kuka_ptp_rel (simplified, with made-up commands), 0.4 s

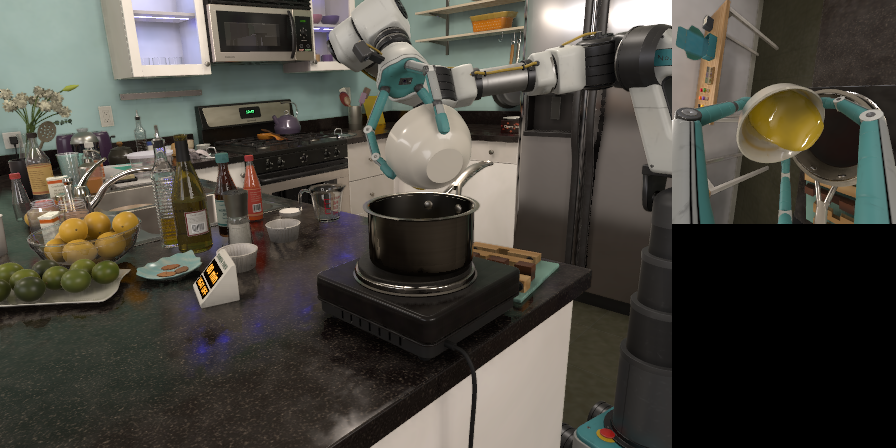R joints 81 34 -62 70 -77 74 -42, 688 -10 266, 20 67 -71, -21 -68 -70, 107, tips 0 -59 198, 50 31 199, -52 34 199. Torso joints 407. Base. Camera 1134 529 371, -45 -85 -28, -87 48 -5

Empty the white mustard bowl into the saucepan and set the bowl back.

PTP_REL {A1 -8.56, A2 4.08, A3 5.80, A4 4.25, A5 5.55, A6 -7.35, A7 -5.86}
GRIP(92.2)
